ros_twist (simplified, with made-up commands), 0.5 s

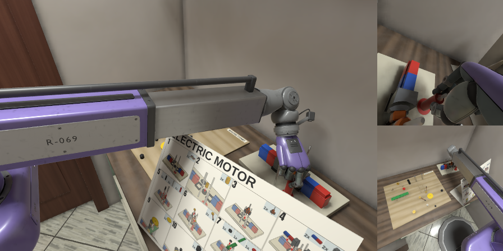R 748 -192 86, 2 -1 -100, -42 -91 1, 12, tips 15 33 122, 24 59 122, 6 61 123, -8 29 64, -17 31 56. Base. Camera 282 -422 584, 41 72 -57, 86 -51 -3

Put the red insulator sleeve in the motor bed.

twist: {linear: {x: -0.001, y: -0.001, z: -0.002}, angular: {x: 0.01, y: 0.00, z: 0.02}}
gripper: {position: 0.013}
thumb: {thumb_x: -0.004, thumb_y: -0.029, thumb_z: 0.009}
index: {index_x: 0.002, index_y: 0.016, index_z: 0.003}
middle: {middle_x: 0.001, middle_y: 0.013, middle_z: 0.005}
ring: {ring_x: -0.002, ring_y: 0.000, ring_z: 0.002}
little: {little_x: 0.000, little_y: 0.000, little_z: 0.000}
cmd_vel: {linear: {x: 0.000, y: 0.000}, angular: {z: 0.000}}
